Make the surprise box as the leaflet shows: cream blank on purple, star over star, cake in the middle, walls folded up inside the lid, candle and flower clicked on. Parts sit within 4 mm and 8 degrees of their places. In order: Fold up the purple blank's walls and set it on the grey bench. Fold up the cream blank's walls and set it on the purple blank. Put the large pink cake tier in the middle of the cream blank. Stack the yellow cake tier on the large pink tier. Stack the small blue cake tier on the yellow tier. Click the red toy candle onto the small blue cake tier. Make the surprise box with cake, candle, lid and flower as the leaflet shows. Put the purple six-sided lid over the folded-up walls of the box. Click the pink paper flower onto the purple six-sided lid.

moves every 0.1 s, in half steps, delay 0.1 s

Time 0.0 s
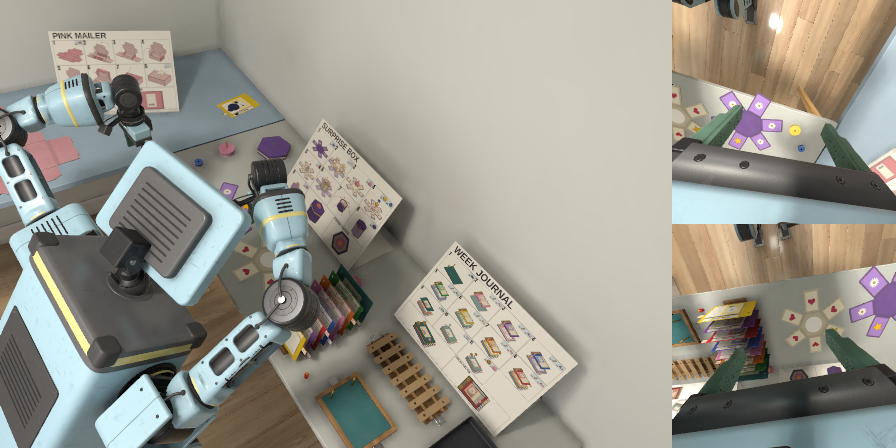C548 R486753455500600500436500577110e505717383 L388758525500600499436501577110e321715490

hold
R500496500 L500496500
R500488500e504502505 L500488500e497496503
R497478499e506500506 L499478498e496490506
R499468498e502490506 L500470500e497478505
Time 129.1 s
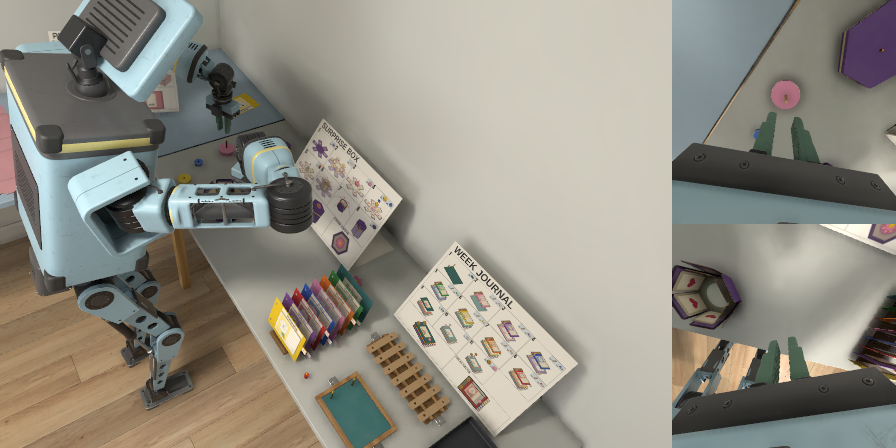C548 R474768496500600500591500459013e499693426 L435794609499600499589500454023e363714616

R562436408498462501500 L500500500
R561436410500462500500
R558440415500464500500
R554446423498468501500
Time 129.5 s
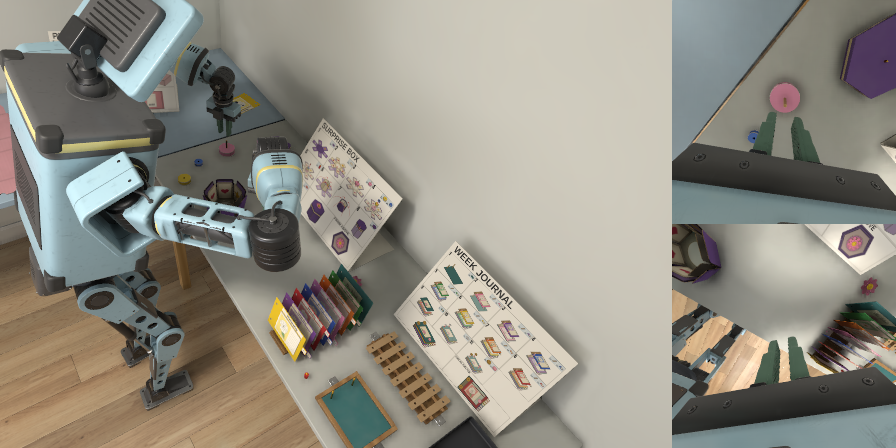C548 R488754476500600500599500487013e493691399 L435796609499600500591501458023e363714616

R544458441498474501500
R529472461498482501500
R515486480
hold
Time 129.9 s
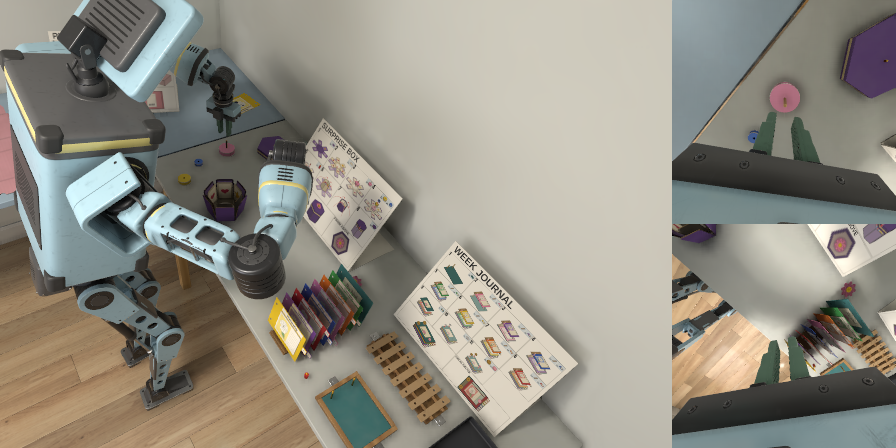C548 R497744463499600500600501507013e487693387 L435796609499600500591501458023e363715616

hold
hold
R500500500500500500500 L504514505
L505530509
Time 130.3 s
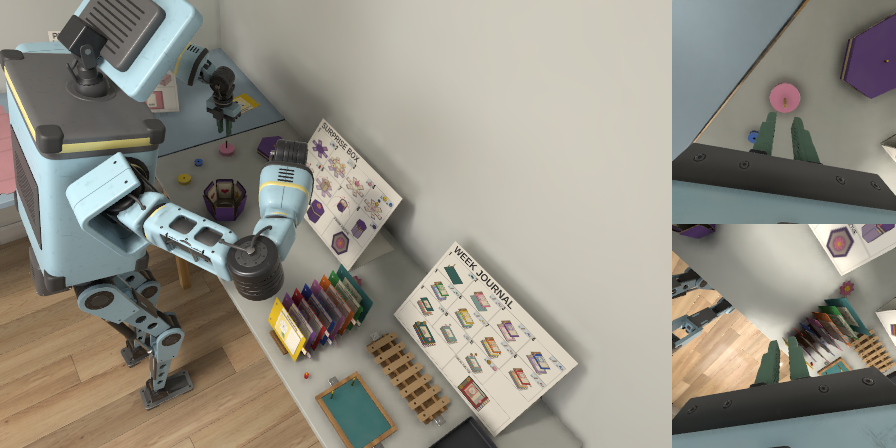C548 R498744462499600500600501508013e487693386 L435796609499600500591501458023e363715616

L503546508
L504554505
L501546502
L500532500500500500500
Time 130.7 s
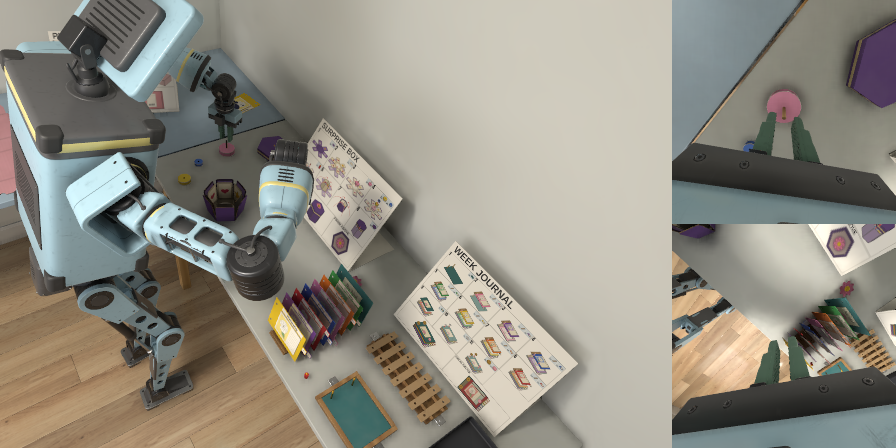C548 R498744462499600500600501508013e487693386 L436805610499600500591501458023e366719614

L500516500e508502497
hold
hold
L498502501500500500477
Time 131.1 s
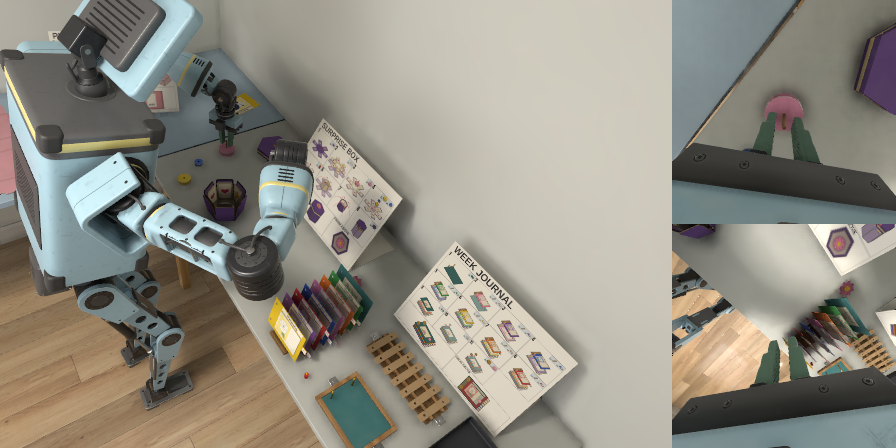C548 R498744462499600500600501508013e487693386 L436809610499600500591501458023e367720614

hold
L500500500
hold
hold
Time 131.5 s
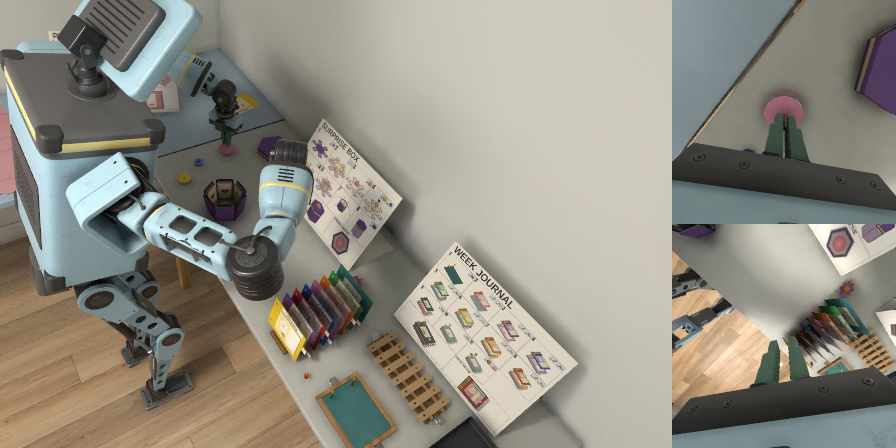C548 R498744462499600500600501508013e487693386 L436809610499600500591501458005e367721614

hold
L500478500
L500454500
L500426500
L499406496500502500500
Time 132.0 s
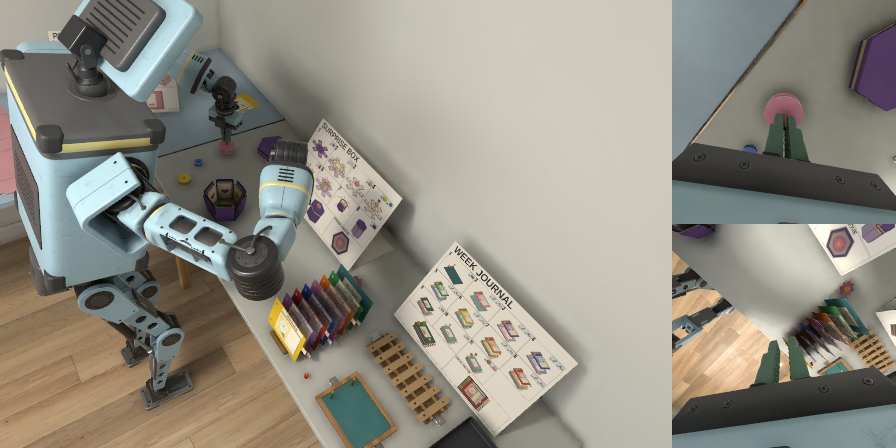C548 R498744462499600500600501508013e487693386 L436804610499600500591501458005e366718615

L499402484500510500500
L501416464500522500500
L499442435500540500500e506468500
L499468408500558500500
